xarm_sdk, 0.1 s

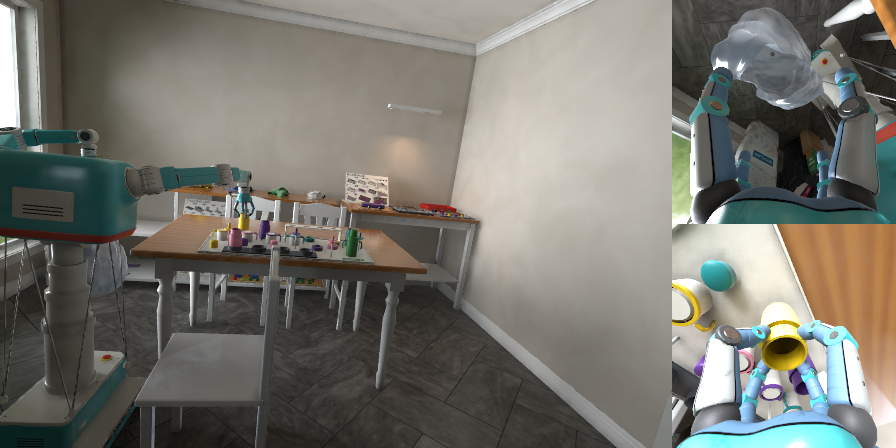R 586 -566 129, 12 -6 -99, 34 -93 10, 42, tips 0 -28 122, 28 0 123, 0 28 122, -27 0 123. L 398 135 247, 0 0 -100, 0 -100 0, 126, tips 0 73 123, 73 0 123, 0 -73 123, -73 0 123. Base. Camera -1403 -840 509, 98 -12 -19, -10 -99 12
right.set_servo_cartesian([586.1, -566.1, 129.2, 174.4, -5.0, 20.6])
right.set_gripper_position(283)
right.move_thumb(0.0, -27.9, 122.5)
right.move_index(27.9, 0.0, 122.5)
right.move_middle(0.0, 27.5, 122.4)
right.move_ring(-27.4, 0.0, 122.6)
left.set_servo_cartesian([397.7, 134.6, 247.1, 180.0, 0.1, 0.0])
left.set_gripper_position(850)
left.move_thumb(0.0, 72.7, 123.1)
left.move_index(72.8, 0.0, 123.1)
left.move_middle(0.0, -72.8, 123.1)
left.move_ring(-72.8, 0.0, 123.1)
base.move(0.0, 0.0, 0.0)

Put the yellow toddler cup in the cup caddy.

right.set_servo_cartesian([584.3, -567.0, 137.6, 174.4, -5.0, 20.6])
right.set_gripper_position(183)
right.move_thumb(0.0, -11.9, 115.6)
right.move_index(4.6, 0.0, 111.8)
right.move_middle(0.0, 4.2, 111.6)
right.move_ring(-3.7, 0.0, 111.5)
left.set_servo_cartesian([397.6, 134.6, 247.2, 180.0, 0.1, 0.0])
